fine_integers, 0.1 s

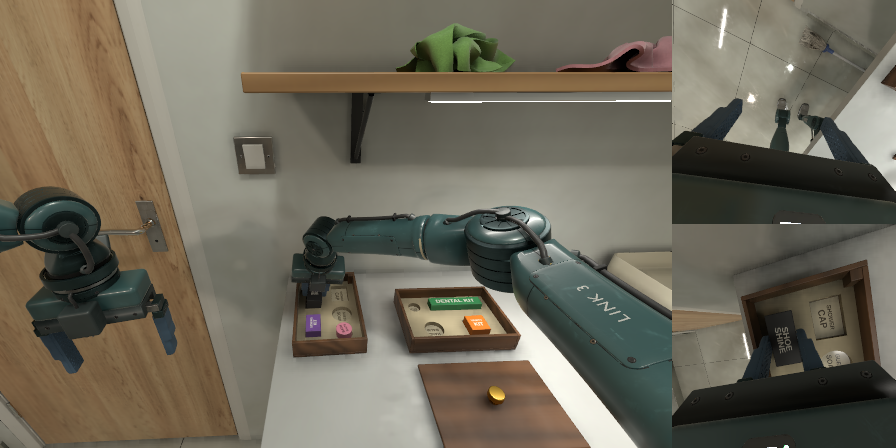R 657 -102 45, 38 4 -92, -17 -98 -11, 35. L 457 202 162, -1 0 -100, 0 -100 0, 110. Base. Camera 118 -22 509, 86 -21 -46, -24 -97 0
65683,-10229,4493,-29922,2851,-5830,3489,45660,20178,16205,31411,13,-133,11000,0,0,0

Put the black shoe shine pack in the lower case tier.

65894,-9962,3677,-30862,2720,-5234,3267,45676,20187,16176,31408,13,-139,11000,-9,0,-1
